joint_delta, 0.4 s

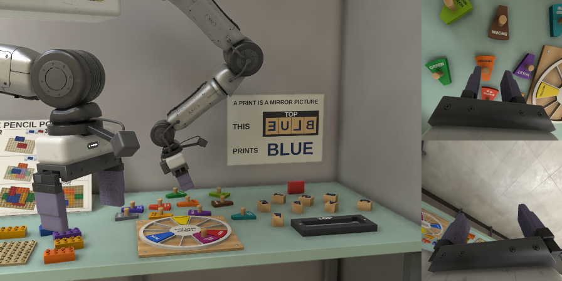R joints 50 21 -72 74 -125 78 22, 550 -104 233, 2 6 -100, 45 -89 -5, 94. L joints 11 53 -125 102 -17 -74 9, -47 393 72, 16 35 -92, 92 -40 0, 40. Torso joints 602. Base. Camera 1134 -282 413, -83 54 -15, 54 84 -1

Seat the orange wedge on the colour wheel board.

R499499500498499499499500 L460497540467486520496500 T501 B500500500
